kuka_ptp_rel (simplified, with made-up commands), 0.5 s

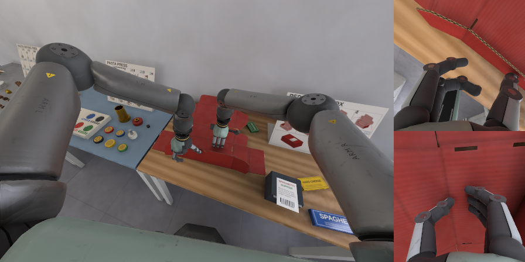R joints 91 5 -115 61 -68 13 -25, 610 -47 21, -1 1 -100, -99 11 1, 25, tips 0 -19 145, 23 19 147, 0 23 147, -23 25 147. L joints 107 22 -121 110 -69 9 -72, 454 137 75, -5 11 -99, 41 -91 -12, 58, tips 0 97 132, 23 6 137, 0 22 97, -23 0 140. Torso joints 695. Base. Camera 125 12 640, 66 9 -74, 14 -99 0

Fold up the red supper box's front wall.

R: PTP_REL {A1 -0.11, A2 -0.48, A3 -0.20, A4 -0.85, A5 -0.18, A6 0.46, A7 -0.38}
R: GRIP(9.5)
R: SET_middle({middle_x 0.0, middle_y -5.3, middle_z -0.5})
R: SET_ring({ring_x 0.0, ring_y -7.2, ring_z -0.9})
L: PTP_REL {A1 -3.01, A2 -6.37, A3 -1.94, A4 -12.34, A5 -1.44, A6 3.33, A7 -5.32}
L: GRIP(59.2)
SET_base({forward -0.2, left -0.1, turn_left -0.05})
